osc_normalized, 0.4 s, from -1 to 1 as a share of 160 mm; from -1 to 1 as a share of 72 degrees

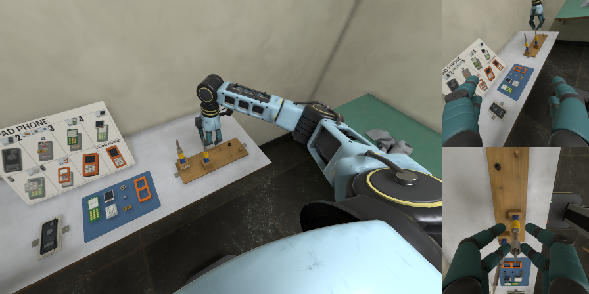R 528 -204 181, 0 9 -100, -100 0 0, 30, tips 19 -23 131, 19 23 131, -19 15 129, -19 -15 130. L 321 366 367, 56 -62 -55, -82 -50 -28, 112, tips 19 66 131, 19 -66 131, -19 -66 131, -19 66 131. Base. Head -28 52. Camera 118 -35 703, 54 -29 -79, -48 -88 0

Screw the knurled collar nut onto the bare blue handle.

[0.005, 0.000, -0.119, -0.029, -0.003, 0.054, 0.46, 0.000, 0.000, 0.000, 0.000, 0.000, 0.000, 0.000, 0.000, 0.000, 0.000, 0.000, 0.000, 0.001, 0.002, -0.001, 0.000, 0.000, 0.000, -1.00, 0.000, 0.000, 0.000, 0.000, 0.000, 0.000, 0.000, 0.000, 0.000, 0.000, 0.000, 0.000, 0.000, 0.000, 0.000, 0.000, 0.000]
